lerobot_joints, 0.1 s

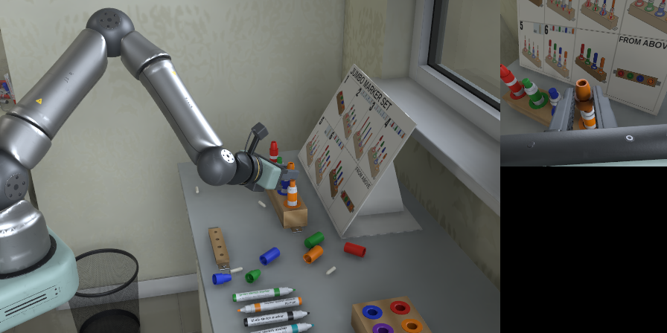R joints -23 56 -62 125 -37 -76 -124, 607 -173 135, 92 6 -40, 4 -100 -6, 21. Torso joints 458. Base. Camera -209 -1051 763, 56 69 -46, 77 -64 -2
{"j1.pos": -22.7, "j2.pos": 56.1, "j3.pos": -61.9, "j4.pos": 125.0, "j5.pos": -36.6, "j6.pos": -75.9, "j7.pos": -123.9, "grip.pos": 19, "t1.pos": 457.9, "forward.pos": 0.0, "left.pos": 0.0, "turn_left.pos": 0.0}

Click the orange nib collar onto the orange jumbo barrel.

{"j1.pos": -22.6, "j2.pos": 58.7, "j3.pos": -59.7, "j4.pos": 125.5, "j5.pos": -27.7, "j6.pos": -79.2, "j7.pos": -129.3, "grip.pos": 0, "t1.pos": 458.0, "forward.pos": -0.1, "left.pos": 0.1, "turn_left.pos": 0.0}
